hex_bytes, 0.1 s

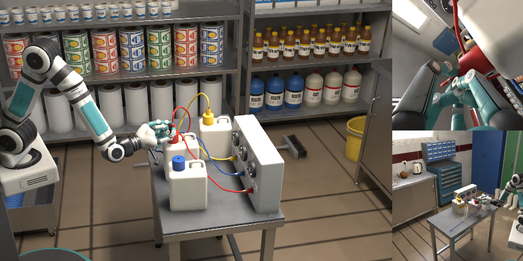R -99 851 1519, 81 -6 59, -59 -10 80, 12, tips 0 -12 141, -15 4 116, 6 12 151, -8 14 151, 21 8 90. Base. Camera 1071, 0 49 87, 100 1 0

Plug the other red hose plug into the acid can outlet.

7FB8027FF800800800C0E8007DE8088008008008177F67FF7E67FB7FE800800800800800800
